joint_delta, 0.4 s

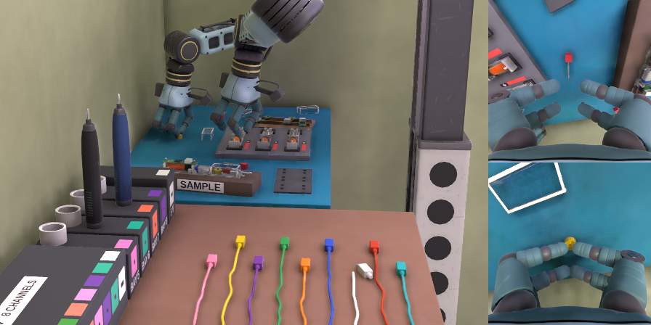R joints 31 10 -49 65 22 -76 -36, 504 -99 2, 15 -4 -99, 27 96 0, 5, tips 19 -10 109, 19 11 109, -19 7 109, -19 -7 109. L joints 45 50 -91 123 -145 71 149, 331 127 74, 19 -8 -98, 37 93 -1, 23, tips 18 20 109, 19 -20 109, -19 -20 109, -19 19 109. Torso joints 875. Base. Camera 160 1763 526, 9 -95 -30, -100 -9 0

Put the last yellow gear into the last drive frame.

R496503500519493483517495t500503499i500495497m500498497r500502497 L500500500500500500500501t500499500i500500500m500500500r500500500 B500500500
